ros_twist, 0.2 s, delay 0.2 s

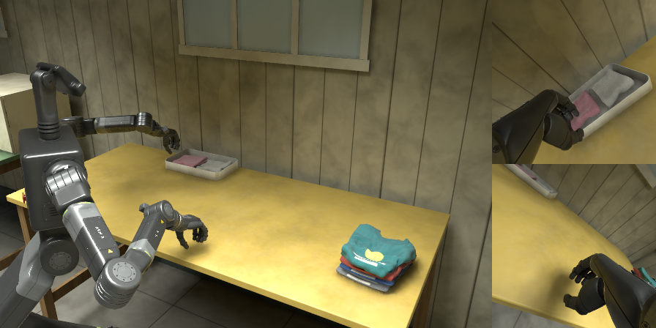R 380 -192 48, 16 8 -98, 89 42 17, 30, tips 15 24 125, 21 69 126, 4 69 125, -12 70 121, -27 72 109. L 532 457 132, 19 10 -98, -85 -47 -22, 25, tips 15 -27 124, 21 -66 126, 4 -67 125, -12 -67 122, -28 -69 109. Base. Camera -31 -1491 905, 40 83 -39, 90 -44 -2

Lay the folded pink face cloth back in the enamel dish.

right_twist: {linear: {x: 0.000, y: 0.000, z: 0.000}, angular: {x: 0.00, y: 0.00, z: 0.00}}
right_gripper: {position: 0.030}
right_thumb: {thumb_x: 0.000, thumb_y: 0.000, thumb_z: 0.000}
right_index: {index_x: 0.000, index_y: 0.000, index_z: 0.000}
right_middle: {middle_x: 0.000, middle_y: 0.000, middle_z: 0.000}
right_ring: {ring_x: 0.000, ring_y: 0.000, ring_z: 0.000}
right_little: {little_x: 0.000, little_y: 0.000, little_z: 0.000}
left_twist: {linear: {x: -0.049, y: -0.051, z: -0.001}, angular: {x: -0.04, y: 0.03, z: -0.04}}
left_gripper: {position: 0.044}
left_thumb: {thumb_x: 0.000, thumb_y: 0.058, thumb_z: 0.000}
left_index: {index_x: 0.002, index_y: -0.058, index_z: -0.003}
left_middle: {middle_x: 0.000, middle_y: -0.055, middle_z: 0.000}
left_ring: {ring_x: -0.001, ring_y: -0.056, ring_z: 0.000}
left_little: {little_x: -0.002, little_y: -0.061, little_z: 0.003}
cmd_vel: {linear: {x: 0.000, y: 0.000}, angular: {z: 0.00}}
